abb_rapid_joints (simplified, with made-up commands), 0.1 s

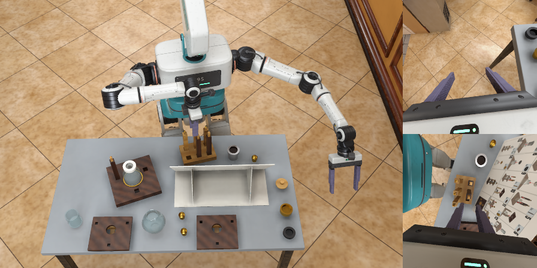R joints 120 26 -92 116 -61 89 -4, 318 -58 242, 0 -1 -100, 100 6 0, 36. L joints 76 58 -77 54 -91 57 -11, 650 534 71, 50 -4 -86, -7 -100 0, 96. Torso joints 249. Base. Camera 1440 -228 1655, -61 11 -79, 20 98 -2
T_ROB_R: MoveAbsJ [120.3,25.5,-91.6,116.2,-60.6,88.8,-3.7], v10, fine, tool0;
T_ROB_R: g_MoveTo 36.2;
T_ROB_L: MoveAbsJ [75.9,58.4,-76.7,53.5,-91.0,56.9,-11.2], v10, fine, tool0;
T_ROB_L: g_MoveTo 95.8;
Set_torso [249.3];
Set_base [0.0,0.0,0.0];

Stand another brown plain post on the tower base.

T_ROB_R: MoveAbsJ [119.3,22.9,-91.9,116.9,-61.7,86.3,-0.9], v200, fine, tool0;
T_ROB_L: MoveAbsJ [75.9,58.4,-76.7,53.6,-91.0,56.9,-11.2], v10, fine, tool0;
Set_base [0.0,-0.1,0.0];
